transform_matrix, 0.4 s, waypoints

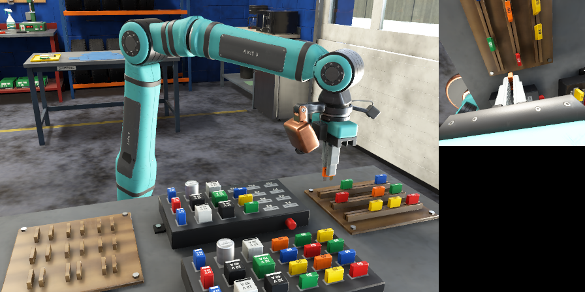R 537 437 90, 1 0 -100, 100 7 1, 8. Camera 1283 2 460, -91 22 -36, 23 97 0
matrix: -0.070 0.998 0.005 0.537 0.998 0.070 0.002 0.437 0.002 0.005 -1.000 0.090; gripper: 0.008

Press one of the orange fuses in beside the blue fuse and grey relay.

matrix: -0.070 0.998 0.005 0.492 0.998 0.070 -0.003 0.260 -0.004 0.004 -1.000 0.101; gripper: 0.000
